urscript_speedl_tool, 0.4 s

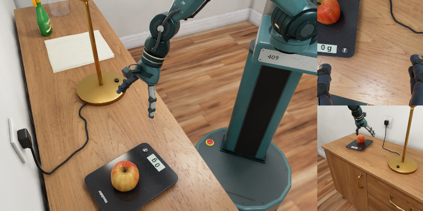R -64 529 561, -35 91 -21, -71 -11 70, 106, tips 0 -64 122, 10 62 124, -10 63 124. Camera 1492, 0 70 72, 100 0 0

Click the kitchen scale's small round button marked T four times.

speedl(in_tool([0.001, -0.002, -0.030, 0.00, 0.00, 0.00]), a=5)
rq_move(0)
set_thumb([0.000, 0.000, 0.000])
set_index([0.000, 0.000, 0.000])
set_middle([0.000, 0.000, 0.000])
